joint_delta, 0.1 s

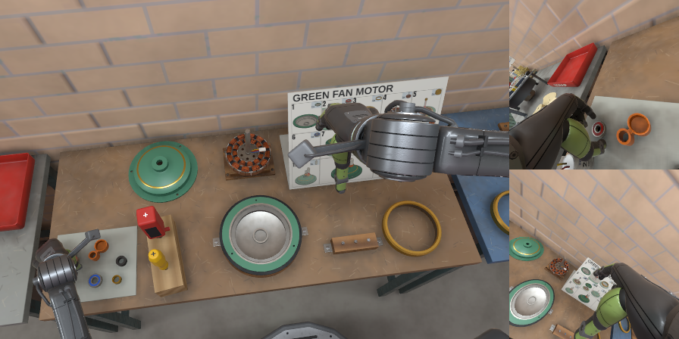R joints 128 17 -83 96 92 -97 79, 427 6 1260, 0 0 -100, 100 0 0, 96, tips 15 -12 123, 24 105 124, 6 106 125, -10 40 67, -21 39 59. L joints 7 47 13 77 26 -63 30, 446 624 806, 1 0 -100, -71 -70 -1, 27, tips 15 -18 124, 15 -76 125, 6 -44 74, -10 -40 66, -21 -39 60. Torso joints 432. Base. Camera 139 171 1799, 45 -6 -89, -13 -99 0

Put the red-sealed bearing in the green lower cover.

Rt500500500i499500500m500500500r500500500l499500501 L501495498493496509500499t500500500i500500500m500500500r500500500l500499500 B500500500
